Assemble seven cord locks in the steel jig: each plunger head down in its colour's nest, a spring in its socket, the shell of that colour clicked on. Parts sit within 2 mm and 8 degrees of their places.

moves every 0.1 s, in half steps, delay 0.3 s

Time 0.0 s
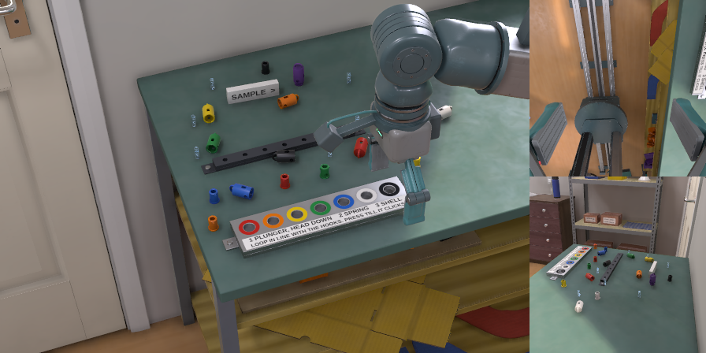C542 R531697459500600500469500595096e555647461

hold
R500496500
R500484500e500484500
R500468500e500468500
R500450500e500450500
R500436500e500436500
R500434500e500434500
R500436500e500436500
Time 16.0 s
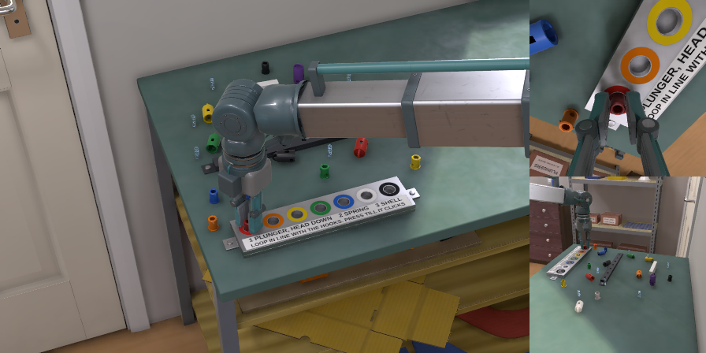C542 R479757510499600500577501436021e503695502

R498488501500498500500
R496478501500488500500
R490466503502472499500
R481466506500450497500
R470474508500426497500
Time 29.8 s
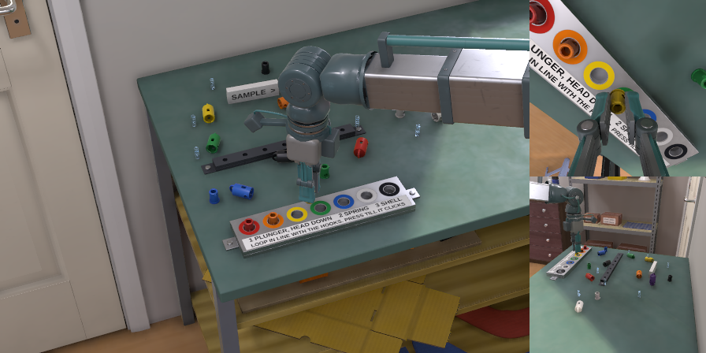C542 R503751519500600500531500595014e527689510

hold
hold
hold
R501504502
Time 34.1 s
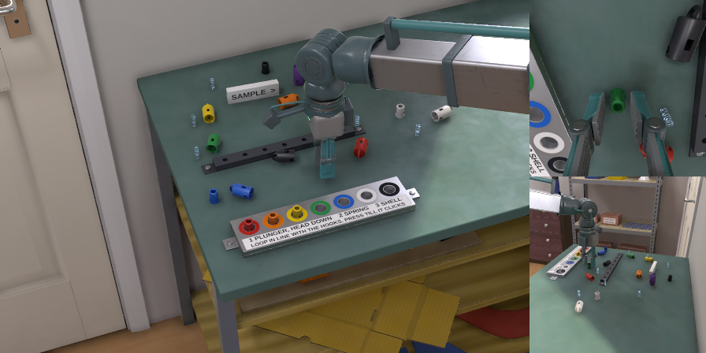C542 R512759544500600500480500598025e532696531

hold
hold
hold
hold
R499494498
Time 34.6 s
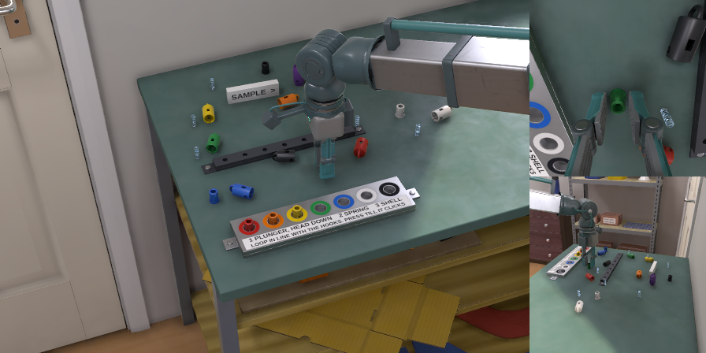C542 R512759544500600500480500598017e532696531

R498484491500498500495
R496468464500496500500
R493456433500492500500
R487462395500490500500
R484474377500488500500
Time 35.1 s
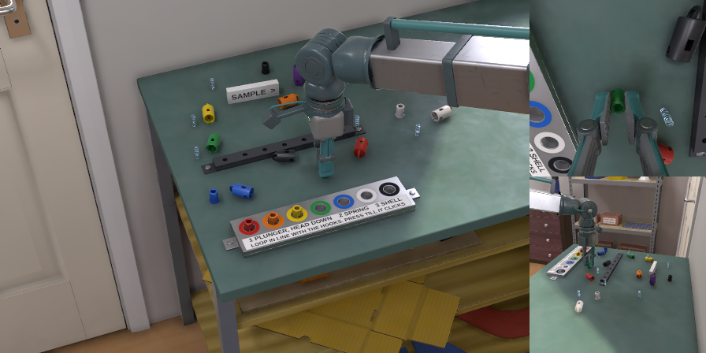C542 R512758544500600500479500598014e532695531

R487496393500490500500
R492508423
R496512459498496501500
hold
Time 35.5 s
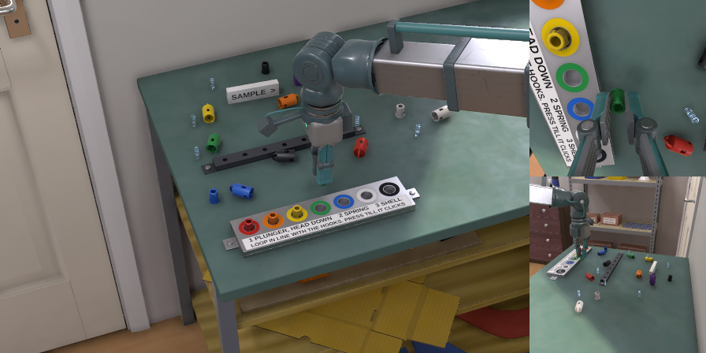C542 R510752530500600501475500597014e532690518

hold
hold
hold
R500504500
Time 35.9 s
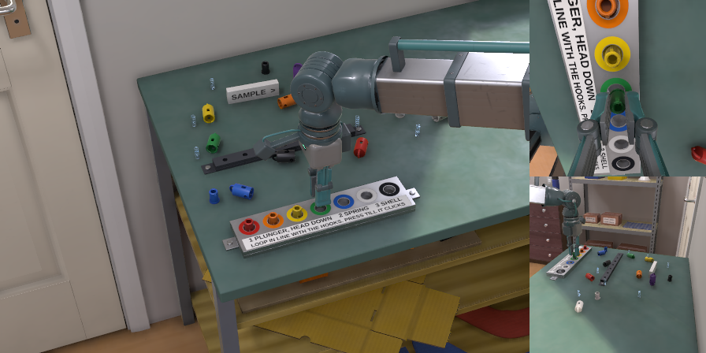C542 R509753520500600500471500596014e531691510

R500508500499500498500
R500514500
R500516500
R500516500
R500514500
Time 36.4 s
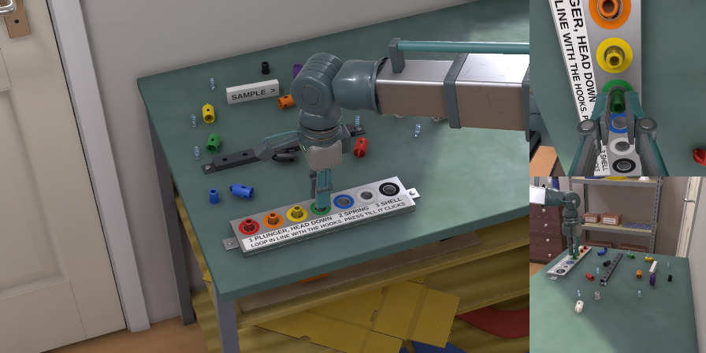C542 R509754520500600500471500596014e531692510

R500510500
R500506500
hold
hold
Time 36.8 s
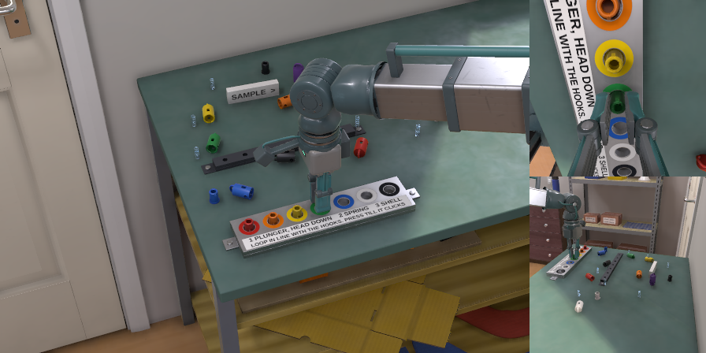C542 R509757520500600500471501596014e531694510

hold
R500500500500500500511
hold
hold
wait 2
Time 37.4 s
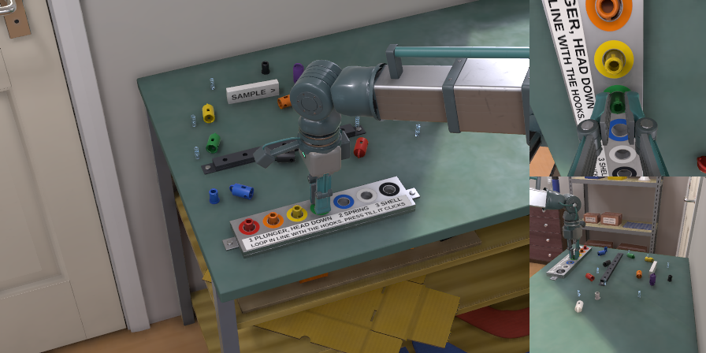C542 R509757520500600500471500596014e531694510

hold
R500496500
R500490500
R496478501500502500500
R488466502500506500500
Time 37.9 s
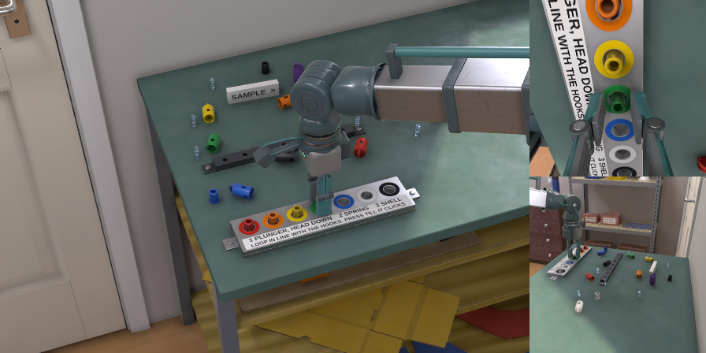C542 R509757520500600500471500596025e531694510

R465464509500520500500
R434474515500540500500
R402488523500558500500
R379500527500572500500
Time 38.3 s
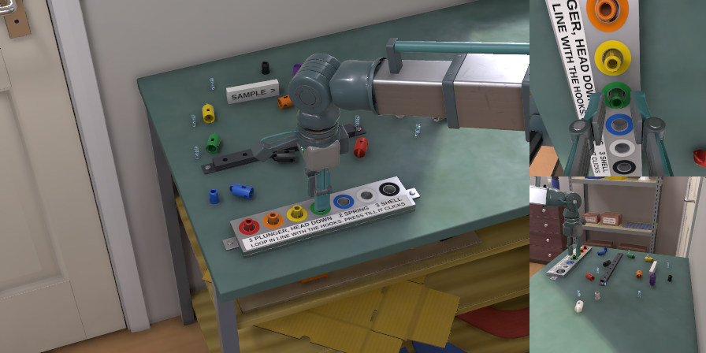C542 R508753520500600500473500596025e530692510

R366504531500580500500
R361508532501584502500
R364510532501582502500
R373512530501578502500
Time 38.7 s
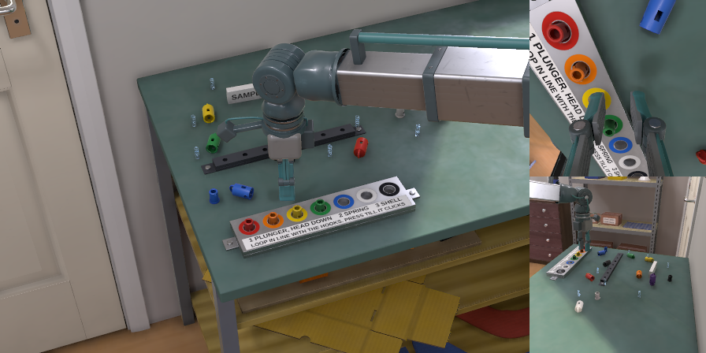C542 R493751524500600500505500600025e518690514

R395510524500564500500
R426508515500546500500
R458504509500526500500
hold
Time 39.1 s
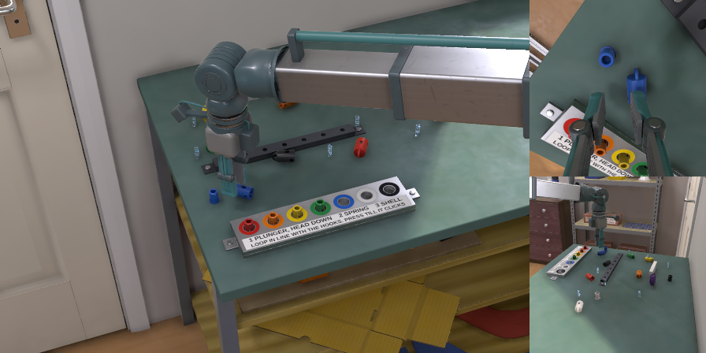C542 R471753529500600500548500587025e496691519

R494500502
hold
hold
R500514500
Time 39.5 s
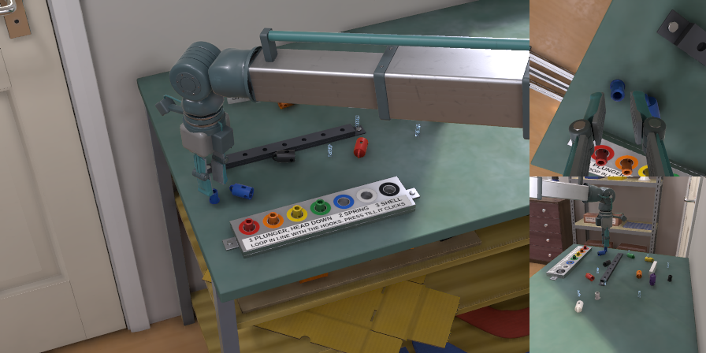C542 R463753531501600500562500579025e486692521

R500524500501500502500
R500532500
R500528500
R500518500
R500510500
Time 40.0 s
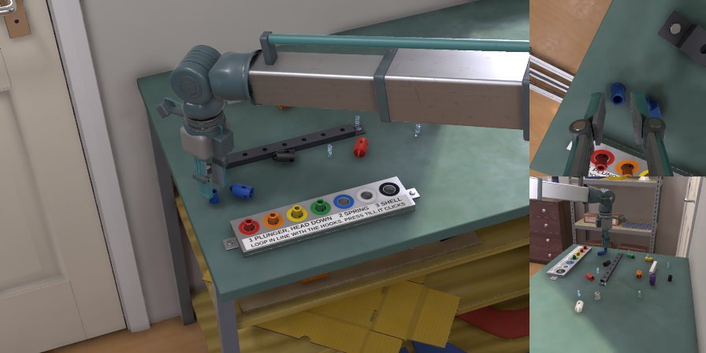C542 R463756531500600500562500579025e486694521

hold
hold
hold
R500500500500500500485
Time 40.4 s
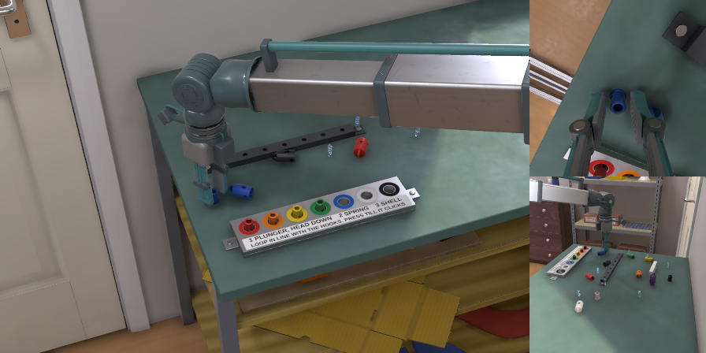C542 R463759531500600501562500579025e486697521

hold
hold
hold
hold
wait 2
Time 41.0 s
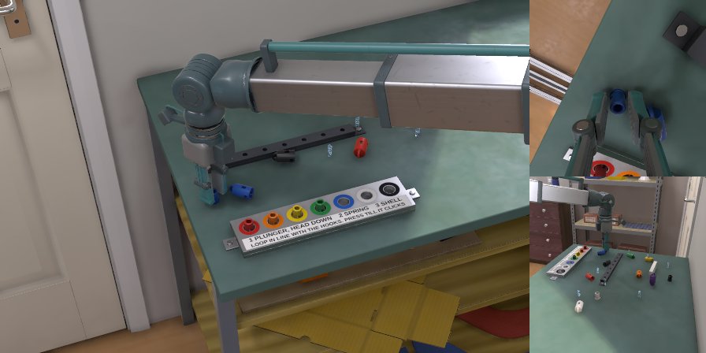C542 R463759531500600501562500579016e486697521

R500494500500500500495
R502486499
R509464498500494500500
R523444496500484500500
R557426493500458500500
R595422488500430500500
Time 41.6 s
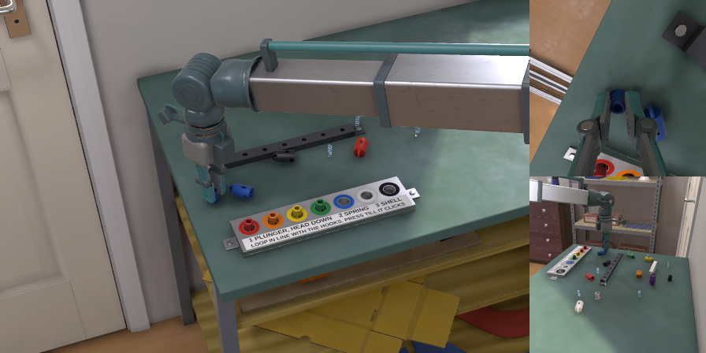C542 R463758531500600501562500579014e486697521

R628436483500406500500
R646454480500390500500
R656480480499384498500
R659498480499380498500
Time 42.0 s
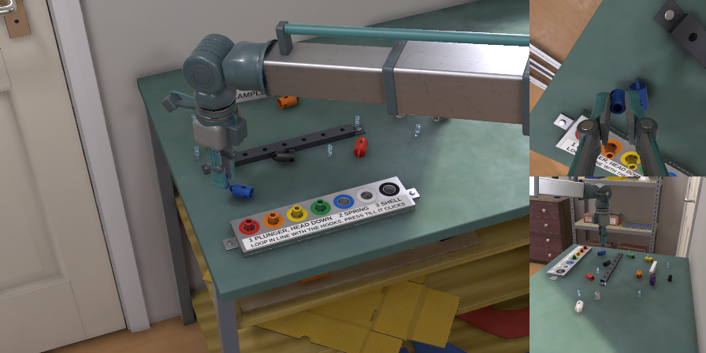C542 R471748530500600500546500589014e494687520

R656520480502382499500
R648538482502388499500
R619550485502410499500
R583552490500434500500
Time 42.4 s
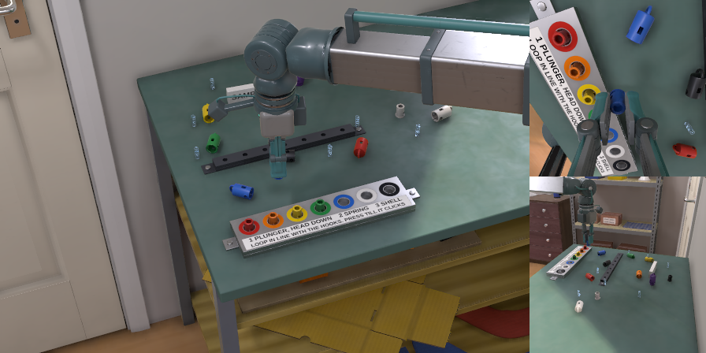C542 R495743527499600500485500599014e518682516

R547544494500462500500
R521530497
hold
hold
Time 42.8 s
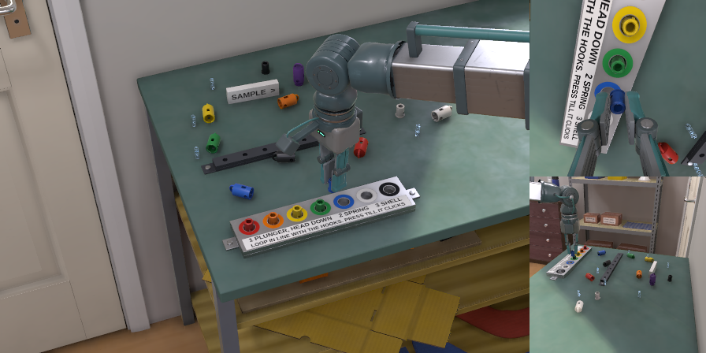C542 R516749524499600500436500577014e538688513

R500502500
hold
hold
R503504500500498500500
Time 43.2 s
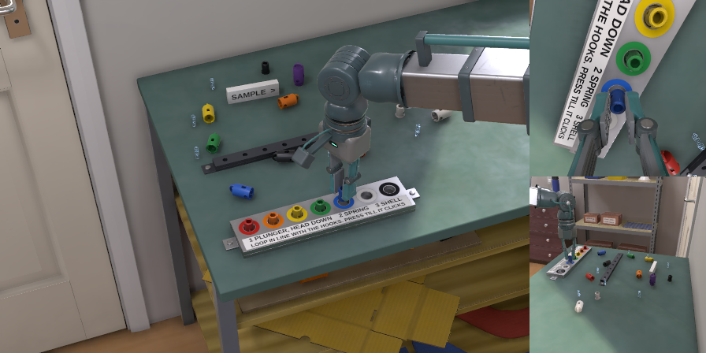C542 R519753524499600500430499571014e541691512

R503510500
R503514500
R502518499
R500518500
R500516500
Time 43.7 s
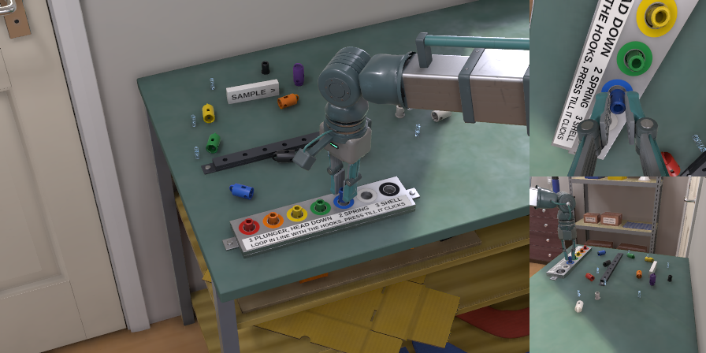C542 R519754524499600500429499571014e541691512

R500510500500500497500
hold
hold
R500502500500500500500
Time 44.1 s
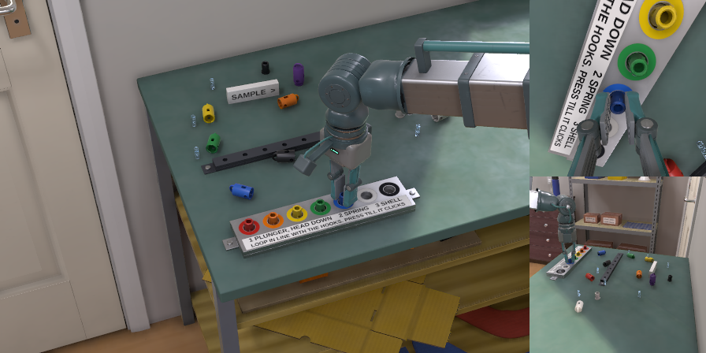C542 R519757524499600500429500571014e541694512

hold
hold
R500502500500500500511
hold
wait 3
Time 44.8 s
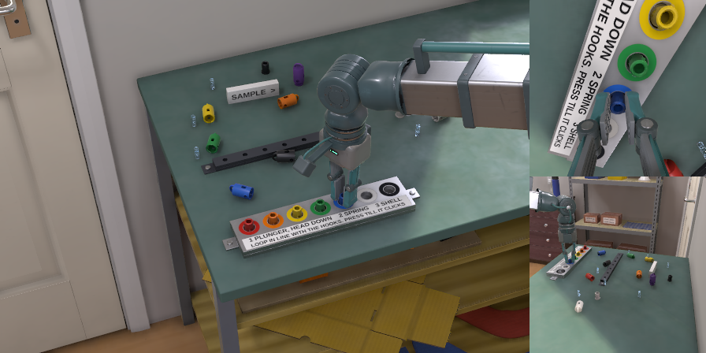C542 R519757524500600500429500571014e541694512

hold
R500494500
R501488502
R507476515
R517464535
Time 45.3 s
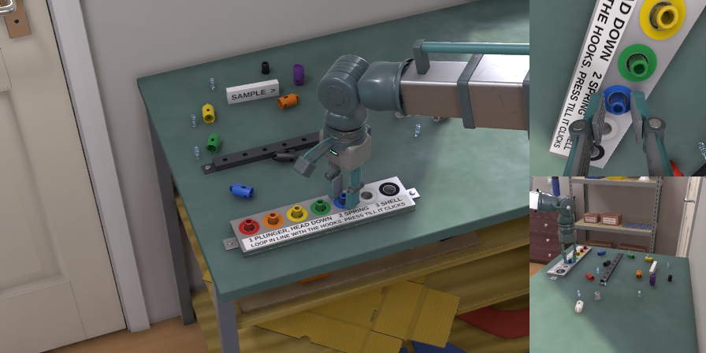C542 R519757524500600500429500571026e541694512

R532464565
R548474596
R559486618
R565494631
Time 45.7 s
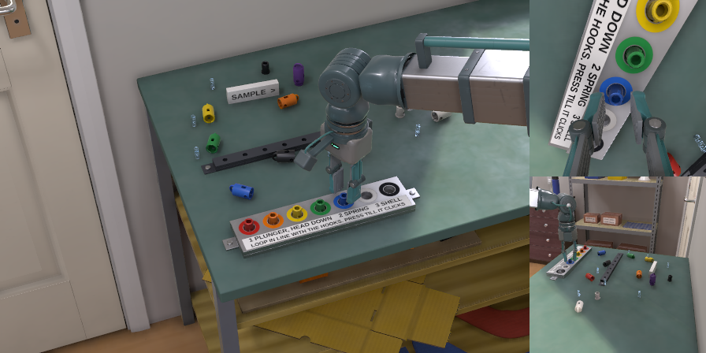C542 R520754526500600500429500571026e542692514

R567500637
R569504639
R569506639
R569510639
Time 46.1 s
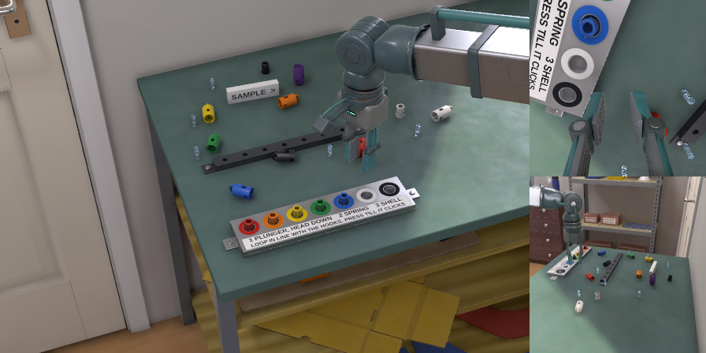C542 R528751543499600500429500571026e549689529

R567512634
R564512627
R553510605
R537508574
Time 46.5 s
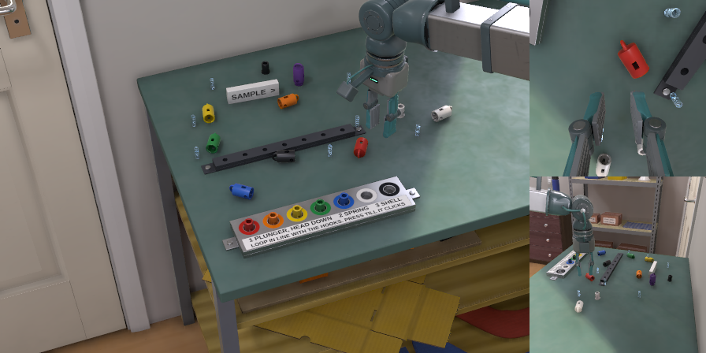C542 R539751565499600499429500571026e557690548

R522504541
R510502518
hold
hold
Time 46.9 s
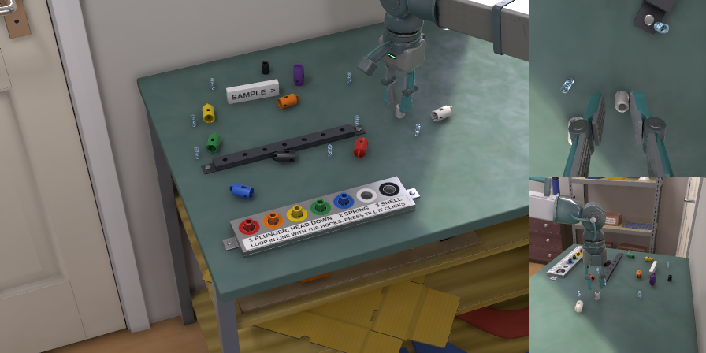C542 R549753584499600499429500571026e564691565

hold
R499512498502500499500
R499524498
R499532498
R498528501
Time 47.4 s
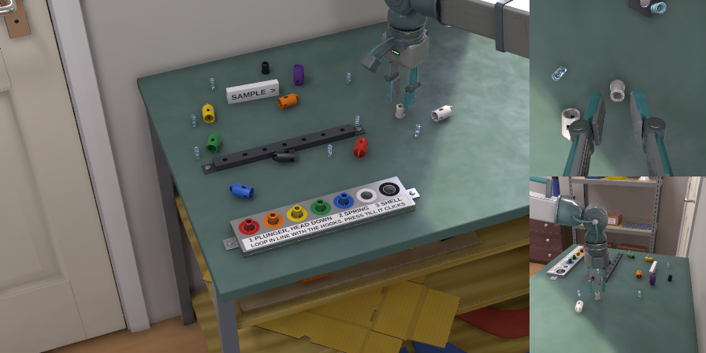C542 R550753586500600500429500571026e565692566

R498518501
R500510500
hold
hold
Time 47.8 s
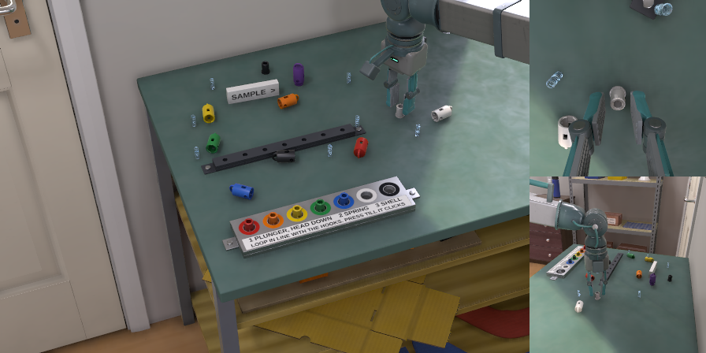C542 R550758586500600500429500571026e564695566

hold
R500500500500500500485
hold
hold
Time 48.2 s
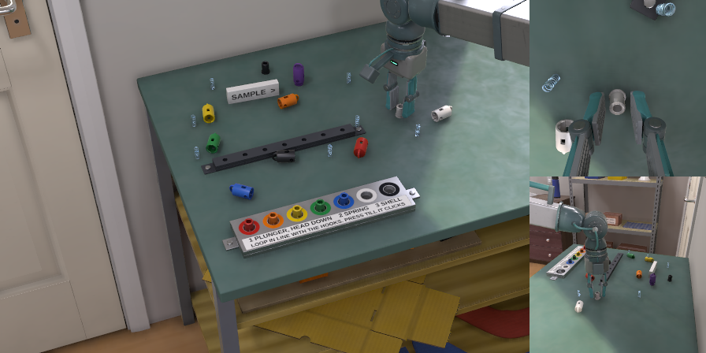C542 R550759586500600501429500571026e564696566

hold
hold
R500494500
R498484494500502500495
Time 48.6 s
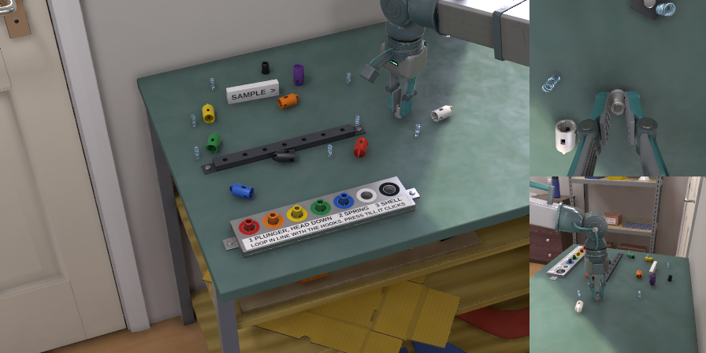C542 R550759586500600501429500571014e564696566

R489464472500508500500
R480446443500518500500
R468436407500528500500
R456438375500538500500
R449456354500544500500
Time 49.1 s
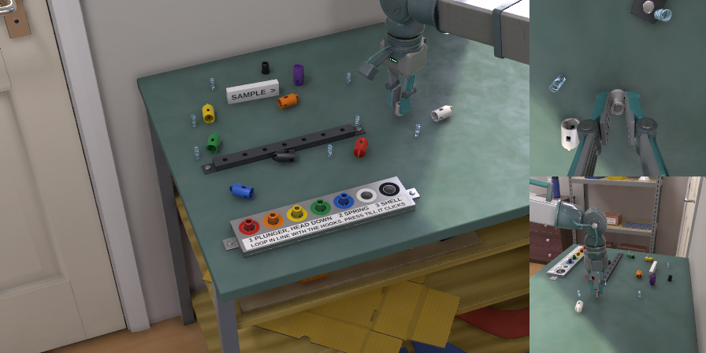C542 R549756584500600500431500572014e564694565

R444476345500548500500
R443500341498550501500
R444516342498550501500
R447532348498546501500
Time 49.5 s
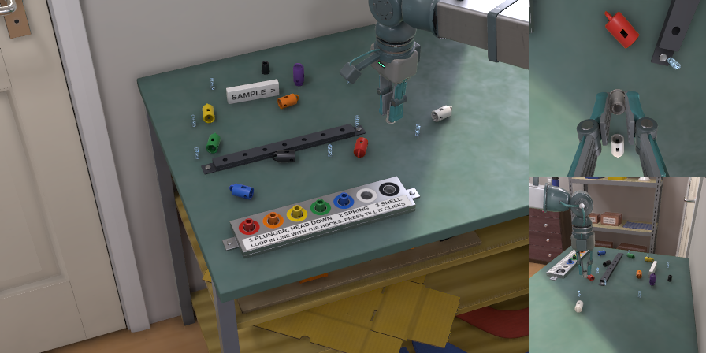C542 R542746564501600501447499585014e560686549

R453538364498542501500
R464536396498532501500
R477526433498522501500
R487514466
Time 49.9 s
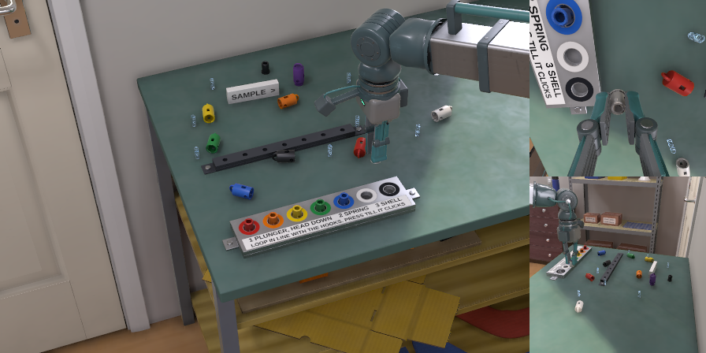C542 R533749538501600501472499596014e553686526

hold
hold
hold
hold
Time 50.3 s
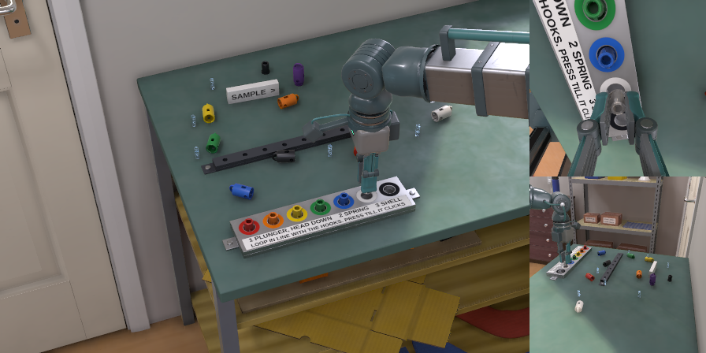C542 R529753527500600501484500599014e550690515

R501504502
R503510500
R503516500
R500518500
R500516500
R500514500
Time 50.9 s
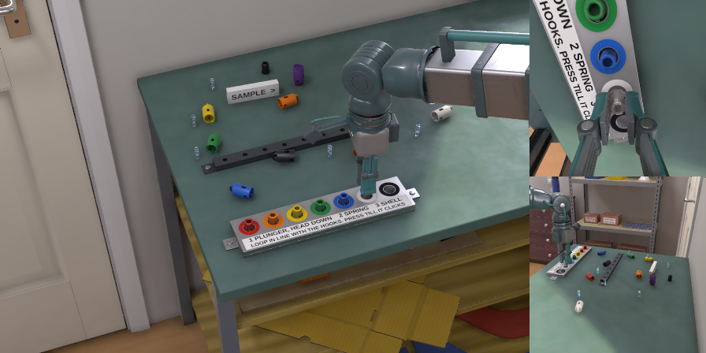C542 R529754527500600500484500599014e550691514

R500510500
R500506500
hold
hold
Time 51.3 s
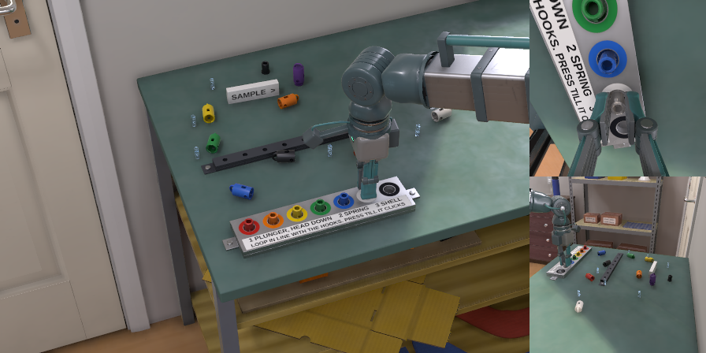C542 R529756527500600500484500599014e550693514

R500502500500500500511
hold
hold
hold
